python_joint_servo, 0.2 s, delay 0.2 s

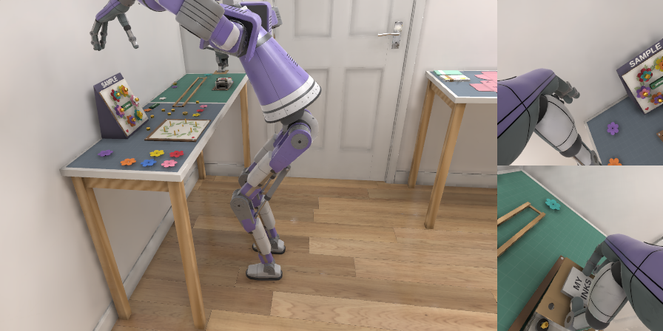R joints 119 106 -110 123 44 -86 112, 303 -540 883, 1 0 -100, 6 -100 0, 22, tips 17 21 106, 17 72 107, 7 45 62, -10 44 56. L joints 45 107 17 123 101 -78 37, 399 325 1180, 0 0 -100, -100 0 0, 96, tips 15 12 123, 21 -106 124, 4 -106 125, -13 -107 122. Torso joints 408. Base. Camera -210 1368 1346, 17 -86 -48, -98 -17 -5
right.servo_j([2.080, 1.852, -1.916, 2.155, 0.763, -1.509, 1.947])
right.gripper.move(0.022)
right.move_thumb(0.017, 0.021, 0.106)
right.move_index(0.017, 0.072, 0.107)
right.move_middle(0.007, 0.045, 0.062)
right.move_ring(-0.010, 0.044, 0.056)
left.servo_j([0.783, 1.862, 0.292, 2.149, 1.764, -1.363, 0.650])
left.gripper.move(0.096)
left.move_thumb(0.015, 0.012, 0.123)
left.move_index(0.021, -0.106, 0.124)
left.move_middle(0.004, -0.106, 0.125)
left.move_ring(-0.013, -0.107, 0.122)
torso.move(0.408)
base.move(0.000, 0.000, 0.000)

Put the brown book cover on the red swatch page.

right.servo_j([2.072, 1.862, -1.943, 2.153, 0.751, -1.506, 1.980])
right.gripper.move(0.007)
right.move_thumb(0.017, 0.027, 0.104)
right.move_index(0.018, 0.065, 0.105)
right.move_ring(-0.010, 0.044, 0.055)
